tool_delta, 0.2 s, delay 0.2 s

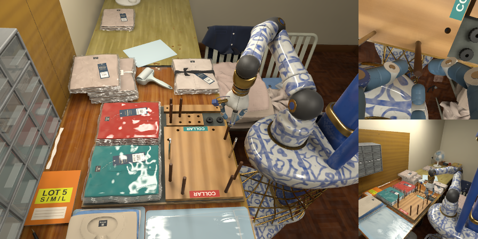R 242 693 631, 0 100 0, 20 0 98, 29, tips 0 -22 146, 20 11 146, -20 11 146. Base. Camera 856, 4 74 67, 100 -5 0

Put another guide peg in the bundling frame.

R584531472500500500501t500500500i501500500m500500500
